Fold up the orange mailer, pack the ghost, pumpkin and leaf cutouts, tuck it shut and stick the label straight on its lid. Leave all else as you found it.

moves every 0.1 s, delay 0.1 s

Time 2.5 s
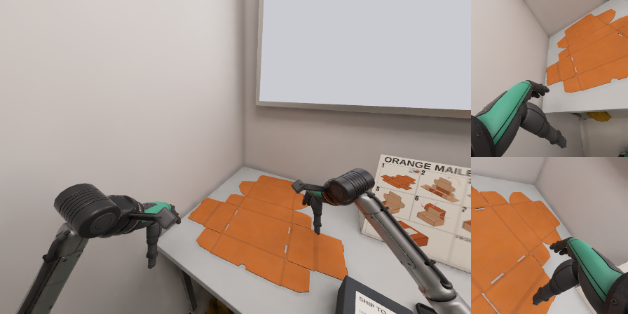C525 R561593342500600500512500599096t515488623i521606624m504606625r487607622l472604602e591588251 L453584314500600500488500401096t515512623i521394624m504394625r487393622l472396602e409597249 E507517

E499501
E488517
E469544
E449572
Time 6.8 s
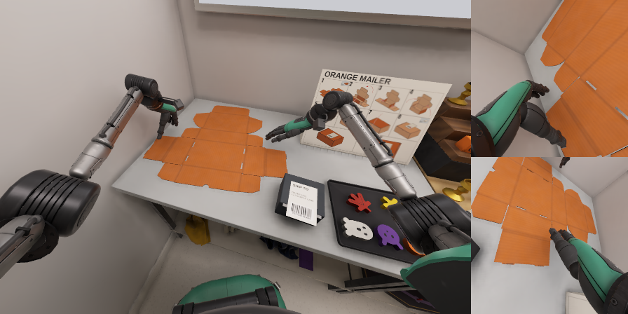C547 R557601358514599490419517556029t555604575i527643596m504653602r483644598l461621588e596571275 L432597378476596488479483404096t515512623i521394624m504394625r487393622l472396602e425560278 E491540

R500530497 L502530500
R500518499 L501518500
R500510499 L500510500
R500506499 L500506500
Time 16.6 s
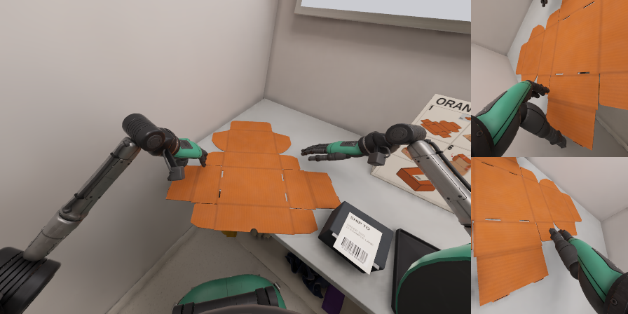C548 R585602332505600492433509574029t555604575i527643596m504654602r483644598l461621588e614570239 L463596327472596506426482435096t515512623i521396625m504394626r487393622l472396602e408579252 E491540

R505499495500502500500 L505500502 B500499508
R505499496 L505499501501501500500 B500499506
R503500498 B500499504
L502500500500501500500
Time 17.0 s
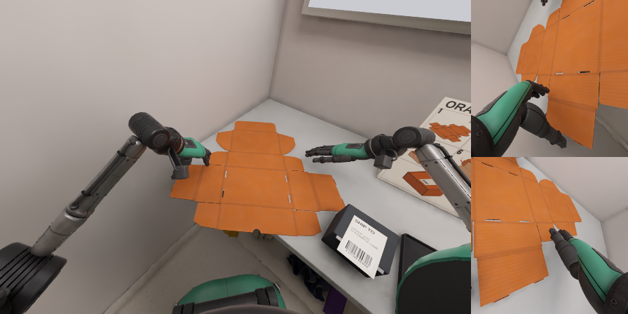C548 R587601330505600492435509575029t555604575i527643596m504654602r483644598l461621588e614571237 L466596328472596507425483436096t515512623i521396625m504394626r487393622l472396602e410579253 E491540

R500499499
hold
hold
hold
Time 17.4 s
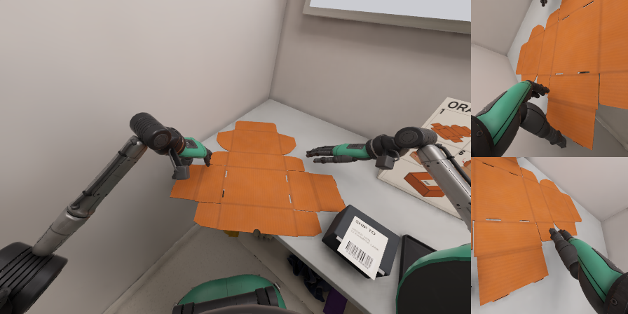C548 R587601330505600492435509575029t555604575i527643596m504654602r483644598l461621588e614571237 L466596328472596507425483436096t515512623i521396625m504394626r487393622l472396602e410579254 E491540

R508506519503495503500 L510501480501505500500
R517511538506490506500 L519503461501511501500
R522514548507487507500 L524504451502514501500
R521515548508487507500 L524506452502513501500
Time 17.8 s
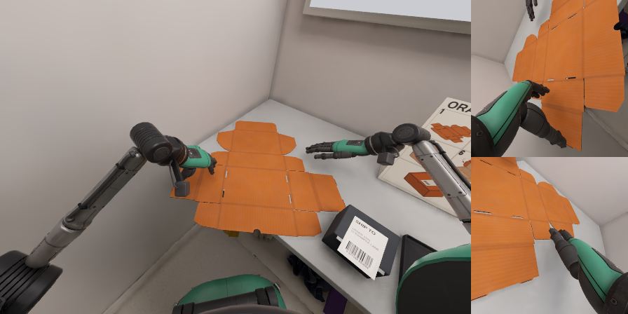C548 R593605343499600498426500567029t555604575i527643596m504654602r483644598l461621588e613570247 L472597316472595512418483446096t515512623i521396625m504394626r487393622l472396602e408581248 E491540

R515521546508487508500 L520514458501511501500
R508526542508488508500 L515521468500509501500
R499527530507491507500 L508520482500505500500
R494523518506494506500 L503514493
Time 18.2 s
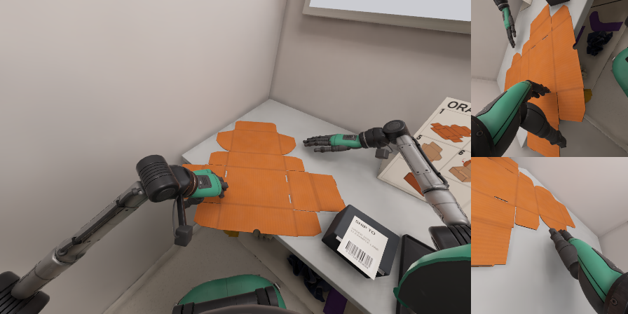C548 R597614359487599507417485554029t555604575i527643596m504654602r483644598l461621588e604571265 L479604302473595517412482456096t515512623i521396625m504394626r487393622l472396602e406584241 E491540

R494514507 L501510498
L500509499
R500500501 L500506500
hold
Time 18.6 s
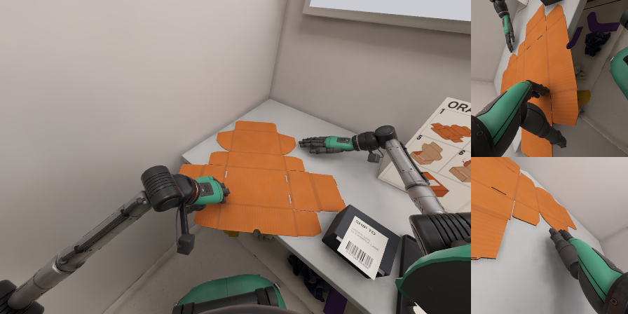C548 R595618362484598510417481552029t555604575i527643596m504654602r483644598l461621588e602572268 L479608302473595518412483456096t515512623i521396625m504394626r487393622l472396602e406585239 E491540

Li500498499
R500500500
Li500497499
L499505500i500496499
L499508500i501495498
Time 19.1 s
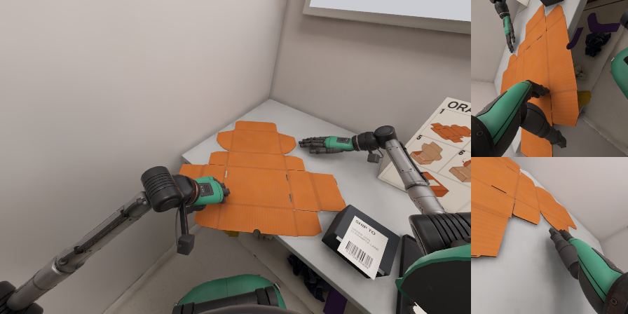C548 R595618362484598510417481552029t555604575i527643596m504654602r483644598l461621588e602572268 L479608302474595518411484456096t515512623i521396625m504394626r487393622l472396602e405585239 E491540

L499508501
L499505501
Li500498499
hold
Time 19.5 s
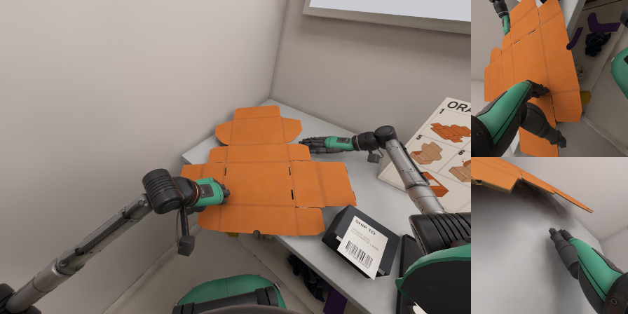C548 R595618362484598510417481552029t555604575i527643596m504654602r483644598l461621588e602572268 L479609302474595518411484456096t515512623i521396625m504394625r487393622l472396602e405585238 E491540

Li500498499
Li500497499
hold
hold
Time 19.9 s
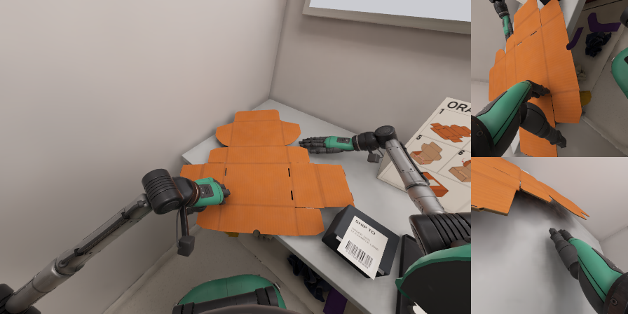C547 R595618362484598510417481552029t555604575i527643596m504654602r483644598l461621588e602572268 L479609302474595518411484456096t515512623i521397625m504394625r487393622l472396602e405585238 E491540

R490502503501498502500
R476505506503495505500 Li500497499
R466508509503492506500 L499502501i500497499
R464508510503491506500 Li500497499
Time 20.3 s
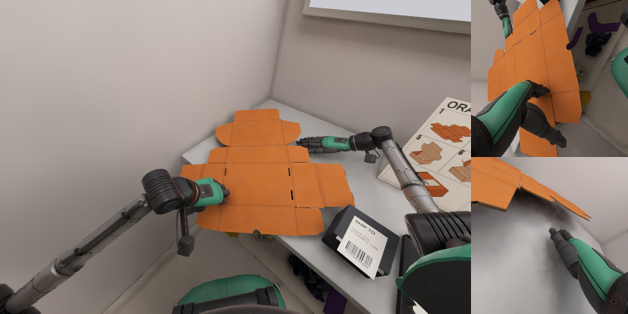C547 R589619363479597512415476547029t555604575i527643596m504654602r483644598l461621588e598573271 L479609302474595518411484456096t515512623i521395625m504394625r487393622l472396602e405585238 E491540

R464506510502491505500 L499501501i500497499
R464504510502491504500
R474502508501493503500 L499499501
R488501504 L499496501
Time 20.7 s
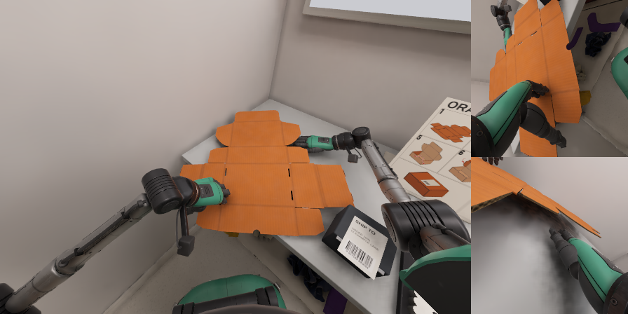C548 R574621368472595512412469535029t555604575i527643596m504654602r483644598l461621588e591573278 L479609302474595518411484456096t515512623i521393624m504394625r487393622l472396602e405585239 E491540

L503487504500502501500
L509476507501506500500i500501501
L518479513501510498500i500502501
L525491518502514496500
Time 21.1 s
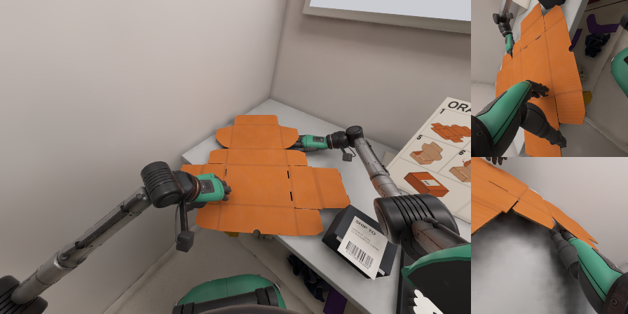C548 R573622368471595511411469534029t555604575i527643596m504654602r483644598l461621588e590573278 L481602304475595520409484461096t515512623i521393624m504393626r487393622l472396602e408584245 E491540

L529500521503517495500
L530501521504518494500
L530501521504518494500
L530502521503517495500
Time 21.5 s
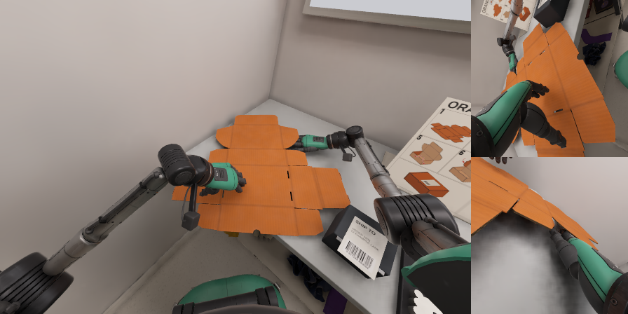C548 R573622368471595511411469534029t555604575i527643596m504654602r483644598l461621588e590573278 L494602313488595528402492483096t515512623i521394624m504393626r487393622l472396602e415583252 E491540

L530503522503516495500
L531505522503516495500
L527508518503512496500
L520511513
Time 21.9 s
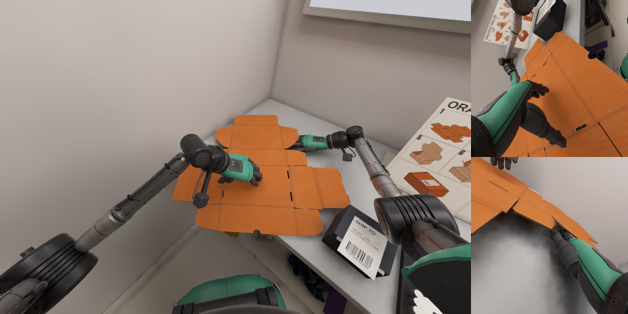C548 R573622368471595511411469534029t555604575i527643596m504654602r483644598l461621588e590573278 L507603322501594533400499507096t515512623i521394624m504393626r487393622l472396602e424582260 E491540

L511513506
L504513502
Ri500499501 L500514499
Ri499499501 L500516499500500500500
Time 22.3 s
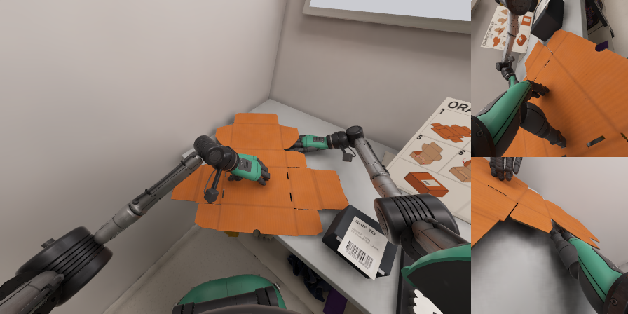C548 R573622368471595511411469534029t555604575i527643597m504654602r483644598l461621588e590573278 L511608325503594534400500509096t515512623i520395624m504394626r487393622l472396602e426583260 E491540

Ri499499501 L500513499
Ri499500501 L500508500i503500500
L499508500
Li504500500
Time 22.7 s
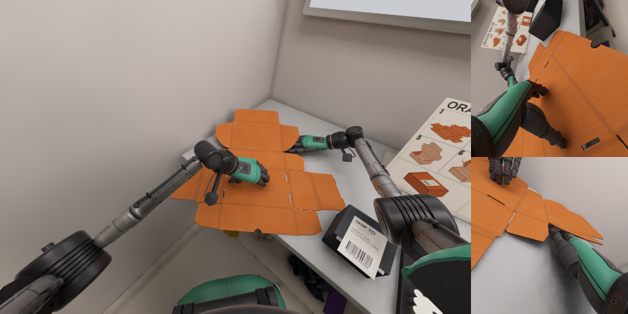C547 R573622368471595511411469534029t555604575i526641599m504654602r483644598l461621588e590573278 L512610325505594535400502509096t514513623i519394624m504394626r487393622l472396602e426583259 E491540

Ri501503497
R499489503502499501500 L499511500i505500501
R496474506503499502500i501503497 L499515500t501499501
R495463506505495502500 L499516500
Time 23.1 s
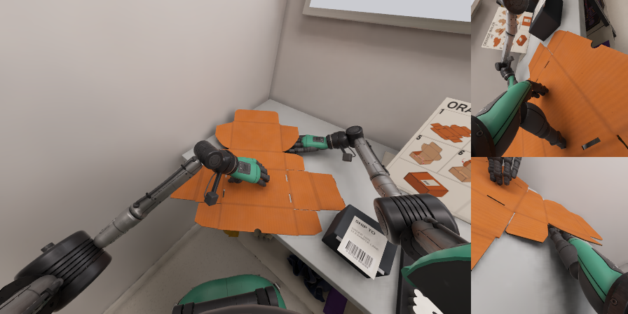C547 R573619369470595512411468533030t555604575i527643597m504654602r483644598l461621588e591573278 L512610325505594535400502509096t514513623i519394624m504394626r487393622l472396602e426584259 E491540

R495461502506489500500 Lt502497501i506500500
R495463499506484499500 L498516500
R494469497505482499500t496503497i500501499 Li507499500
R493475496504482499500t495504497 Lt503495502
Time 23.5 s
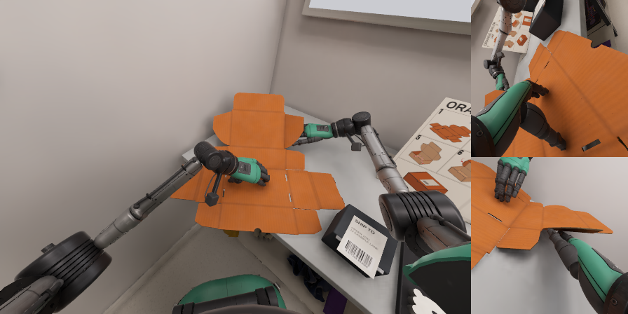C547 R570605368469594515407467515033t559601577i526644597m504654602r483644598l461621588e592569281 L512611326505593535400502508096t514515622i518396624m504394626r487393622l472396602e426584259 E491540

R492479495504482499500 Lt503494502i508498499
R491482492503482498500t494505496i502501498
R490484489503482498500t492506496 Lt503494502i509498500
R490485483503482498500t489507496 L498516499t504493503
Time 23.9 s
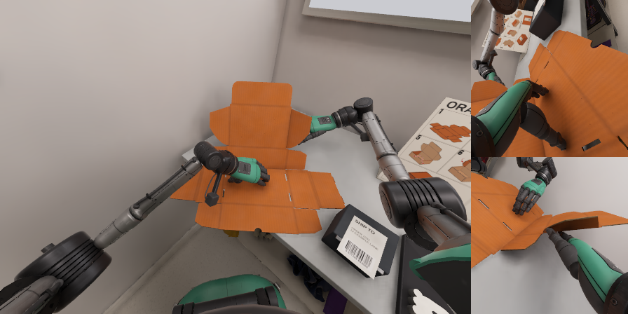C547 R568597365469594514405470488033t562600576i525643598m504653602r483644598l460621588e591565284 L512610326505593535400502508096t514515622i519396624m504394626r487393622l472396602e426584259 E491540

R490486477503483498500t488507496 Li510498500
R493490470501488497500t487507497i504503495e516507482 Lt504493503i510499500
R496495464500494498500t486507496i506503495e525508471 Li510500500
R496500465498498499500t485508495i507504494l500499500e524508470 Lt503493502
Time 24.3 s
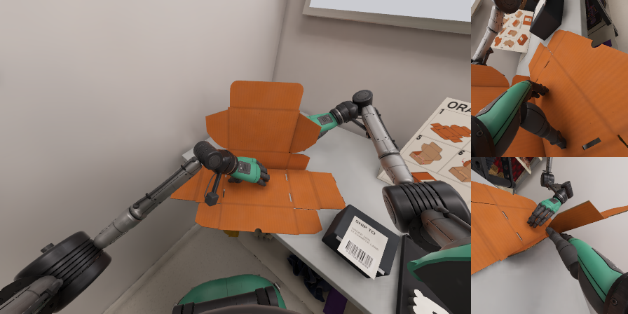C547 R565594354471595514408476467033t562600576i521641600m504654602r483644598l460621588e597568277 L512610326505593535400503508096t515513623i521393624m504393626r487393622l472396602e426584259 E491540

R496501472t484509494i509504494
R497501484t482510493i510504493
R497499494t480511493i511505492l499504495 Lt504495502i505502501
R500498511497504501500t479511492i513505491 Lt505495502i504503501
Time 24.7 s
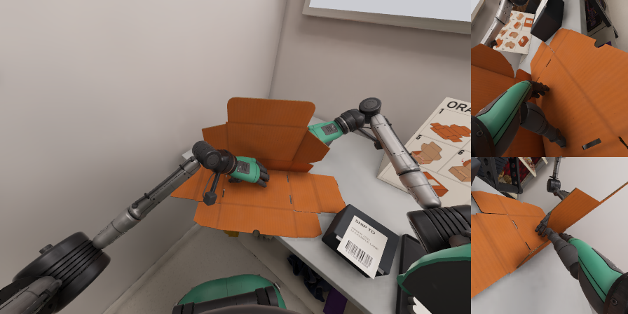C547 R564595345471595514409477466034t563599576i519642599m504653602r483644598l461618591e602570270 L512610325507593535400504509096t515512623i524392623m504393626r487393622l472396602e425584259 E491540

R504498530497510502500t477511492i513506490
R507499542496515503500t479510494i514506489 L499518501494500505500t504494502i504503501
R507501544496517503500t479509496i515507487 L498516502488500505500i503503501
R506509538494518503500t478508498i514507486 L498516503484500505500i504503501
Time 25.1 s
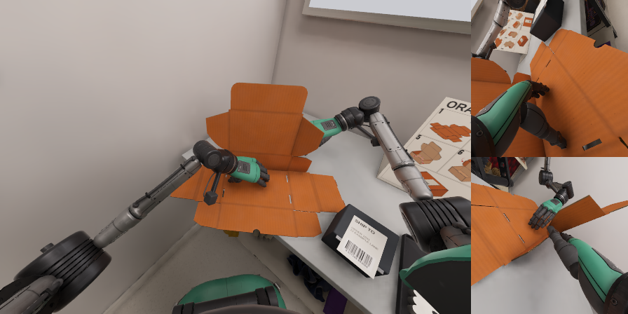C547 R567595357469594516406473481031t562603571i525643598m504653602r483644598l460621588e597568278 L512610326505595531400503509096t515514623i521393624m504393626r487393622l472396602e427582261 E491540

R506517529493518503500t477508499i512506488 L498515501483501505500t503492502i505503501
R506523522492518503500t475507499i509505488 L498515500482501504500t502491503
R508529519492518502500t475506501i508504489 L498517500482501504500i503504501
R514533514495516499500i507504489 L499517499486501504500t502490503
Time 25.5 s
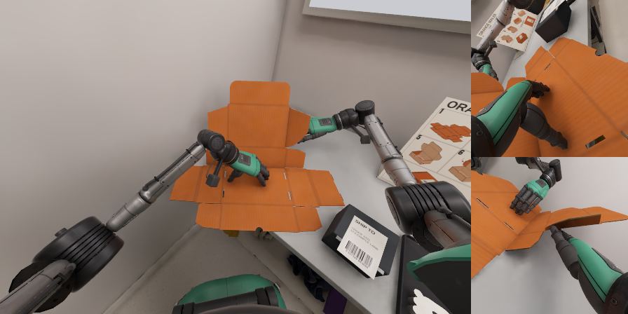C547 R570602368468594516406467505029t556607569i533647592m504653602r483644598l460621588e592566283 L512610327504600509400503507096t516514622i525394624m501394624r487393622l472396602e433579267 E491540

R522536509499513495500t480503502i504504490 Lt501490503i501504501
R529533498504508491500t484502502i503502493 Lt500489503i500504501m504499502
R534526486508504489500t504498502i493494511 Li499504501m505500502
R530515480510501490500t510497502i491491515 Li498505502
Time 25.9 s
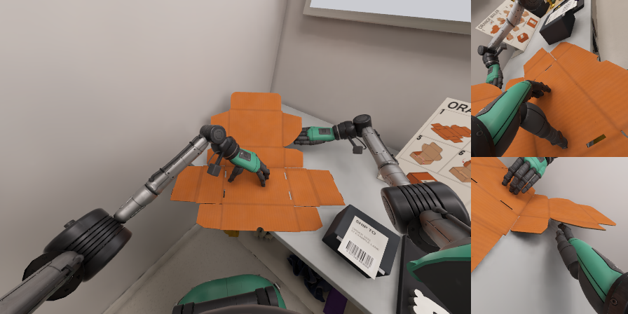C547 R580615369478595521405474519027t538610572i538650582m504653602r483644598l460621588e596570277 L512610327503600502400503507096t517513623i526398625m501393624r487393622l472396602e435578268 E491540

R521506480509500493500t510497502i494496509 Lt499489503i498506502m506501503
R511501487505500496500t509497502i494498504 Li497506502
Rt508497501i496498504 Li497505501m507500503
R501501500t505498500i497498503 Li497504500
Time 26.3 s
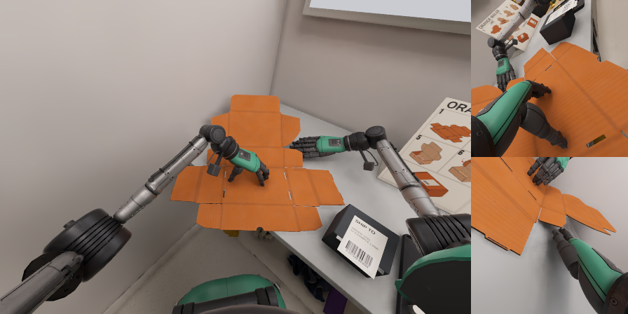C547 R588617363487594531403481517028t551606574i529644595m504653602r483644598l460621588e602573267 L512610327504600502400504507096t516513623i524400626m501393625r487393622l472396602e435578268 E491540

Ri499500501 Lt499489503i496503500m508501502
Rt502499500 Lm508501502
R498501500500497498500 Lt498489503i497501500m509501502
R492500498499494496500t501500500 Li498501500
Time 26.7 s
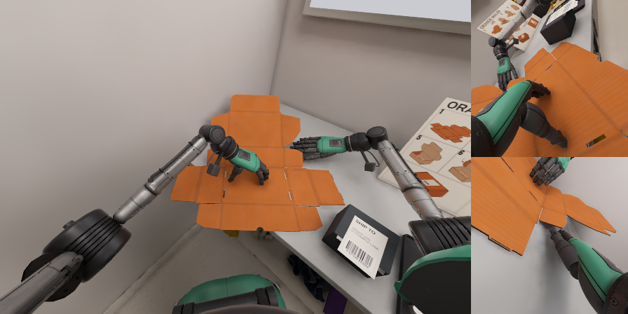C547 R588617362487594531403481517030t555604574i527644596m504653602r483644598l460621588e602573266 L512610327504600502400504507096t516513623i521403626m504392625r487393622l472396602e435578268 E491540

R490497494494493496500 L499518497t498488503i499501500
R493495489488494496500 L499518497498502505500m505504501
R495493485484494496500l500499500 Li500502500
R496492482483495497500 Li500503501m503506502
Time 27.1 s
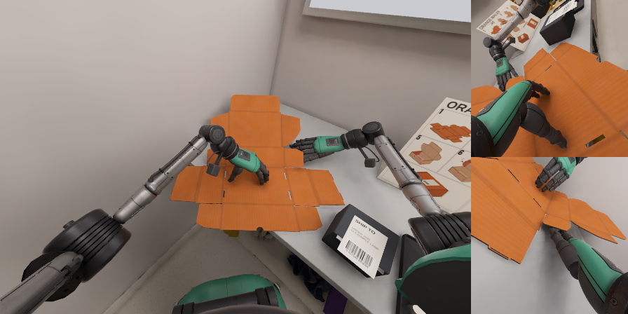C547 R584616358491598519401489509030t556604574i526644597m504653602r483644598l460621588e602570269 L512610327504600502400504508096t515513623i519402626m508390625r487393622l472396602e435578268 E491540

R497488478486496495500t501500500 Li501503501m502507502
R499482472490497493500l499504495 Lt499487503i501504501m500507502
R497475469494500490500t501499500 Lm499508502
R493471470497502489500t501500500i501500500 Lt498487503i502504501m498508502
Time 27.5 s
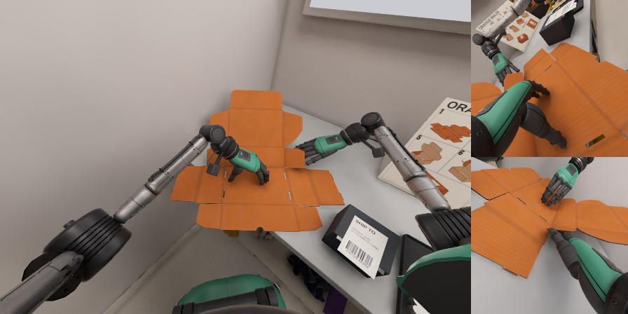C547 R583610347499600501400499506030t556604574i525643597m504653602r483644598l461619590e608568265 L512610326504600501400504508096t515513623i519403626m509391625r487393622l472396602e435578268 E491540

R485470474498503488500t499500500 L499518498m498509501
R476472479498504488500m500501499 Li503504501m499509501
R466478485498505491500m502501498 Lt499486503
R460487491499506494500 Li504504501m498508502
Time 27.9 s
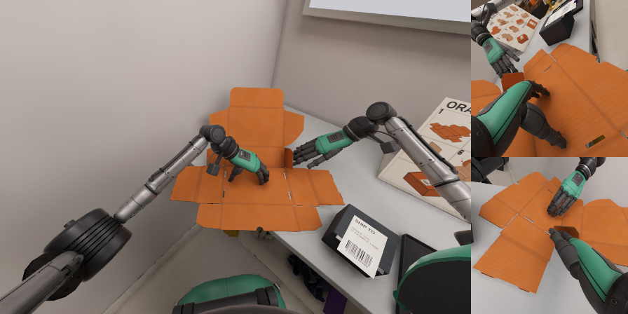C547 R576598336517599499402517511029t555604574i527643597m503652604r483644598l460621588e613564260 L512610327504600501400504508096t515513623i518403626m508393625r487393622l472396602e435578269 E491540

R476497493500504502500m502502498 Lm498508502
R503506491501502510500m501503496
R523510489501500515500m501502497 L499506498t499486504i505504501m497509502
R527510488502500516500m501498501 L498489498
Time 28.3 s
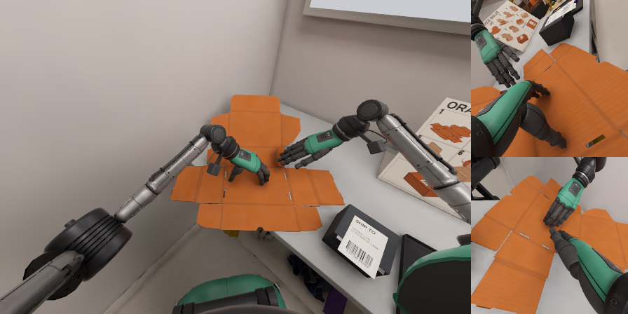C547 R570597331512599498402512516030t555604574i527644597m505654602r483644598l460621588e615565253 L512610326504600501400504508096t515512623i519403626m507393625r487393622l472396602e435578269 E491540

R517500484502497511500m500502497 L485484491499498501500i503504501m497509502
R503486478501494505500m500500499 L468487479499494496500t501501500i500495500m498500500
R492478478500493500500m499500500 L455497469499492493500t501510498i498489498m499494499
R488480483499494498500m499500500 L452500467499492491500t501511497i498489497m500493498
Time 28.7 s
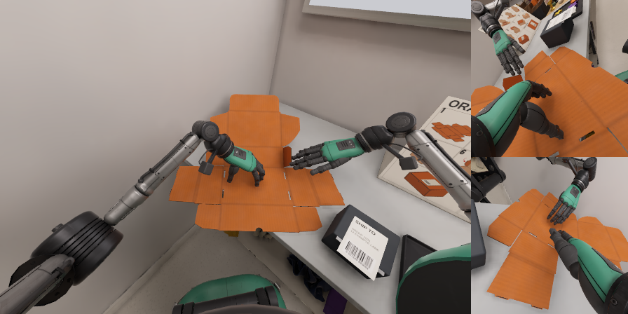C548 R573595323498600501401498510028t555604574i527644597m505650606r483644598l460621588e616565244 L503605320505600500400505503085t514502626i523404627m503400627r487393622l472396602e423581260 E491540

R492488491499496498500m499504495 L453501468499492491500t501508498i498493498
L454502468498492492500t500504499e460508446
R500500500 L454501468498492492500
L454501468498492491500
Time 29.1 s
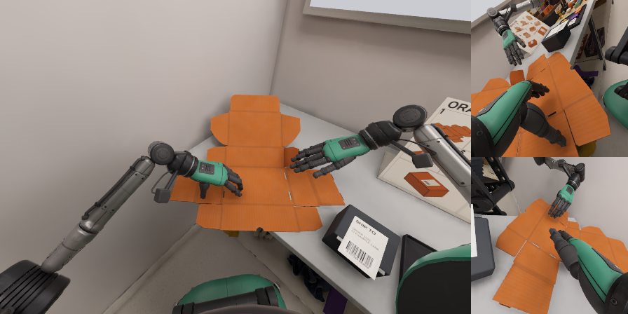C548 R571591320500600500400500506028t555604574i527644597m504650606r483644598l460621588e617564245 L485605307518598501402518492096t515511623i521394624m504394625r487393622l472396602e406585238 E491540

L460501472498493493500
L469501478499495495500
L482501487499497497500
L493501495
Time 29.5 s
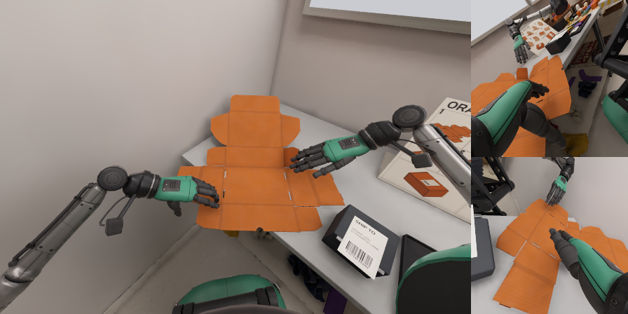C548 R571591320500600500400500506028t555604574i527644597m504650606r483644598l460621588e617564245 L471605297527596502405527483096t515512623i521394624m504394625r487393622l472396602e396581222 E491540

hold
hold
hold
hold
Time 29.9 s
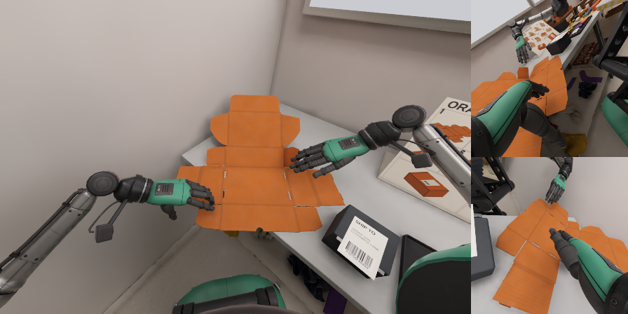C548 R571591320500600500400500506028t555604574i527644597m504650606r483644598l460621588e617564245 L470606296527596502405527482096t515512623i521394624m504394625r487393622l472396602e396581221 E491540

Rl500499500
L499501500
hold
Rl499504495
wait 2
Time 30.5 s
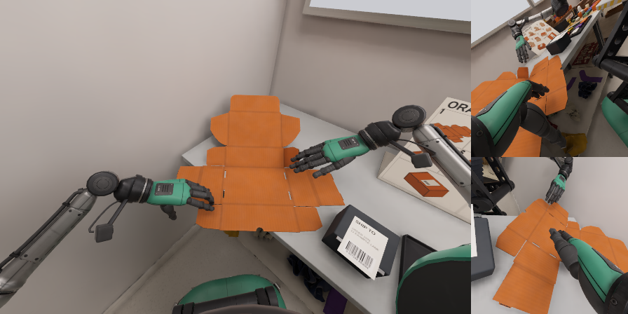C548 R571591320500600500400500506028t555604574i527644597m504650606r483644598l461619590e617564245 L469606296527596502405527482096t515512623i521394624m504394625r487393622l472396602e396581221 E491540

Lt502500500i500499500
Lt524486502i501493497m500495500r500499500
Lt552456494i503477487m501480496r499490497l499497498
Lt558426475i505468479m501467488r498479491l496495496
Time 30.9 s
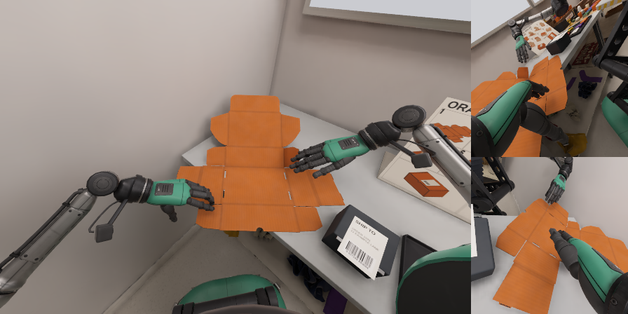C548 R571591320500600500400500506028t555604574i527644597m504650606r483644598l460621588e617564245 L469606296527596502405527482096t540498625i522388622m504387625r487390621l472395602e396581221 E491540

Lt531411456i505471478m501466484r496475486l491488490
Rl500502497 Lt492422455m500477486r496474481l489482483
Lt478452471i501492492m500486488
Lt482481489i500495495m500492492r499490491l496491491
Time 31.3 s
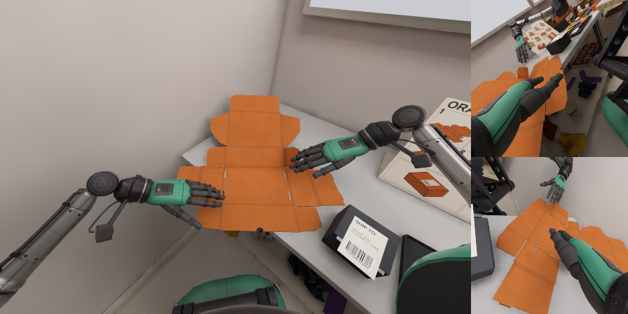C548 R571591320500600500400500506028t555604574i527644597m504650606r483644598l461620588e617564245 L469606296527596501405527482029t566401575i526362603m504352607r483359602l462381590e396581221 E491540

Lt490495500i500496495r499496495
Rt502500500 Lt499500501i500500499l499498497
Rt519487505i498497502m500502497 Lt497499501i500500499
Rt530457520i496493506m500496501r501498502l500503496 Lt499500500i501496495
